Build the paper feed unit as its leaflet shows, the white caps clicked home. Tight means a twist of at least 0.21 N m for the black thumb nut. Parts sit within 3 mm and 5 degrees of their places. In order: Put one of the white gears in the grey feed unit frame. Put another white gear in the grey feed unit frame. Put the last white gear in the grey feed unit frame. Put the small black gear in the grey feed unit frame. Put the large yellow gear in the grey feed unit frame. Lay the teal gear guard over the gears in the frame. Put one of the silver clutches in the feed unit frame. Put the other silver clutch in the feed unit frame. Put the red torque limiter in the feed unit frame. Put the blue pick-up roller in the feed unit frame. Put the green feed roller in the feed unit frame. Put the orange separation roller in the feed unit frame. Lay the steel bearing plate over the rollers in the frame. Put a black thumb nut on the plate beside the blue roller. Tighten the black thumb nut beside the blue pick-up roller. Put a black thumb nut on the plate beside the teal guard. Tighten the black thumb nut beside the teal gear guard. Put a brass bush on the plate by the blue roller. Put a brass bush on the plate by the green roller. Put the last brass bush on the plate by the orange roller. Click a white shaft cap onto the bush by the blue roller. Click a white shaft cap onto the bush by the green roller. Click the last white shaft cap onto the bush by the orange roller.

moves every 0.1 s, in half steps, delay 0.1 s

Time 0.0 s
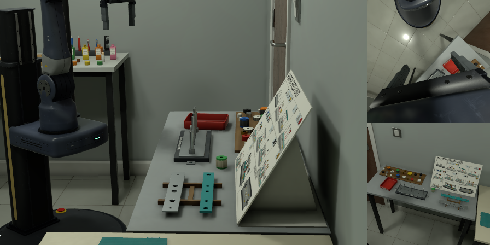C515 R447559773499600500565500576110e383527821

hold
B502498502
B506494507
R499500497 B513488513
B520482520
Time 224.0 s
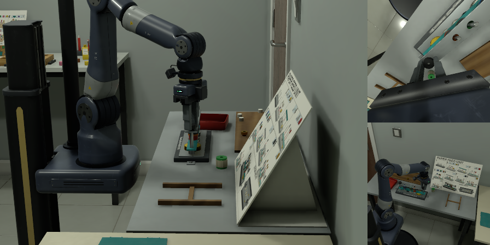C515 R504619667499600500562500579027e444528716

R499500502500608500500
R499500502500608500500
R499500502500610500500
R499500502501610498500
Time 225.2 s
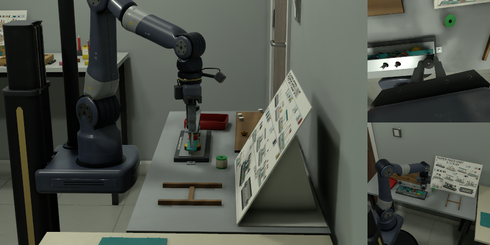C515 R504619667500600500501500400027e444528716

R499500502502572501500
R499500502502530501500
hold
hold
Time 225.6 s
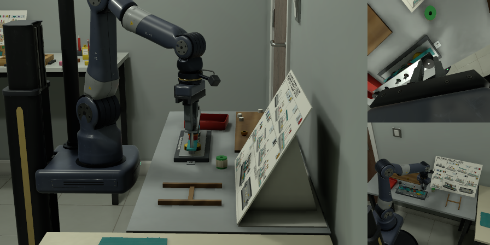C515 R504619667499600500459500409027e444528716

R500500500500500500510
R500500500500500500507
hold
hold
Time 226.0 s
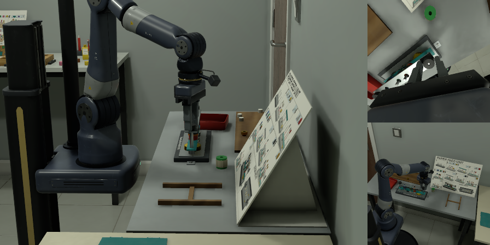C515 R504620668499600500459500409034e444528716

R500498500501496498500
R500500500500464500500
R497500501500422500500
R498500499500398500500
R500498500500394500500
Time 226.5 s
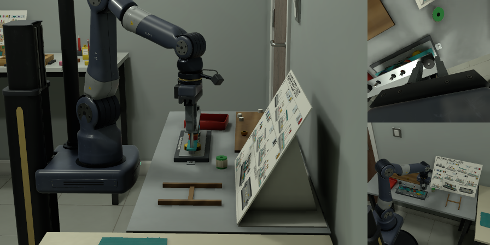C515 R504620668499600501487500401034e444528716

R500498500500394500500
R500500500500392500500
R500500500500394500500
R500500500500392500500
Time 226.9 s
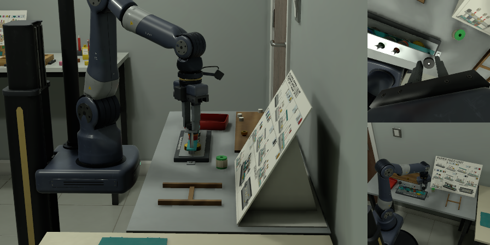C515 R504619667499600501562501422034e444528716

R498500499500392500500
R498500499500394500500
R499500502500394500500
R499498502500392500500
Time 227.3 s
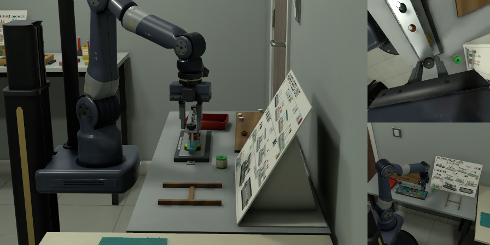C515 R504620667499600500600501490034e444528716

R500498500500392500500
R501500498500392500500
R500500500500392500500
R500500500500394500500
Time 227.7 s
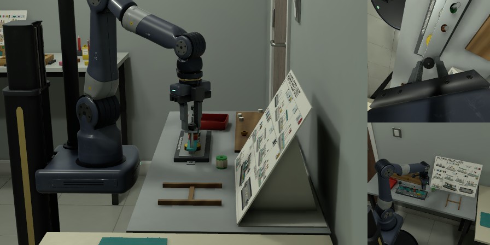C515 R504619667499600500576500566034e444528716

R500500500500392500500
R500500500500392500500
R497498501500392500500
R497498501500392500500
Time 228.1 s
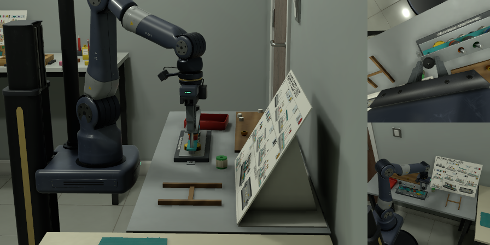C515 R505620667499600501505499600034e444528716

R500500500500394500500
R500500500500394500500
R500500500500392500500
R500500500498392499500
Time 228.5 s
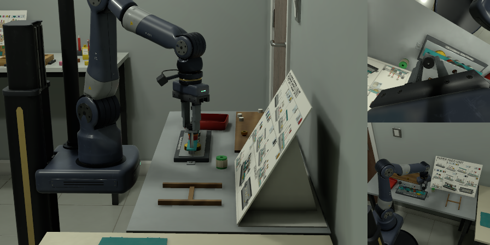C515 R504619668499600501432499574034e444528716

R500500500498394499500
R498498499500394500500
R498498499500428500500
R500500500500472500500
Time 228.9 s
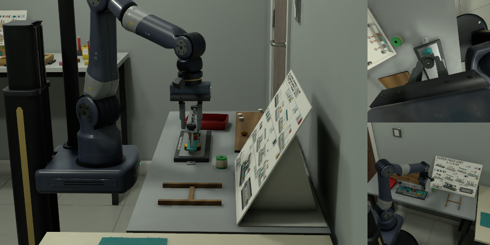C515 R504619667499600501400499502034e444528716

hold
hold
R500500500500502500466
hold
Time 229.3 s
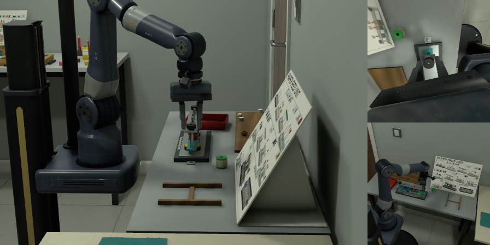C515 R504619668499600501401499489034e444528716

hold
hold
R500500500500502500500
R500500500500534500500
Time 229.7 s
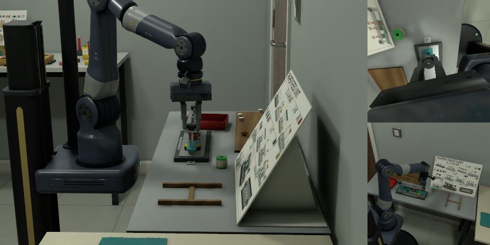C515 R504619668499600501401499490027e444528716

R500500500500576500500
R500500500500598500500
R500500500500604500500
R500500500500606500500
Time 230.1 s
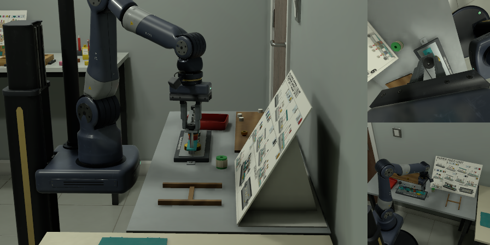C515 R504620668499600501406499535027e444528716

R498500499500606500500
R498500499500604500500
R498500499500604500500
R499500502500604500500
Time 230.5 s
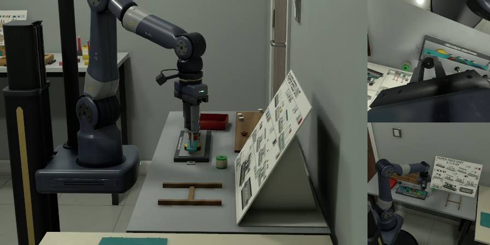C515 R504620667499600501459499591027e444528716

R499500502500606500500
R499500502500606500500
R499500502500604500500
R499500502500604500500
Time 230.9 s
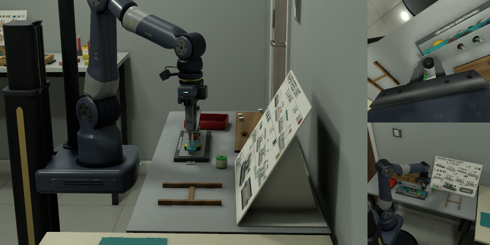C515 R505620667499600501536500593027e444528716

R499500502500604500500
R499500502500606500500
R499500502500604500500
R499500502500604500500
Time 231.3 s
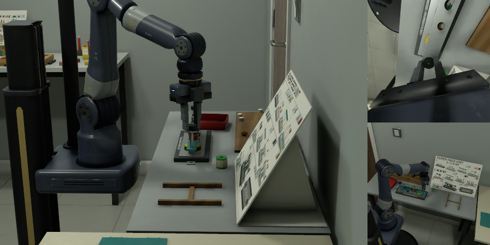C515 R504620667499600500591500541027e444528716

R499500502500606500500
R499500502500604500500
R499500502500604500500
R499500502501604498500
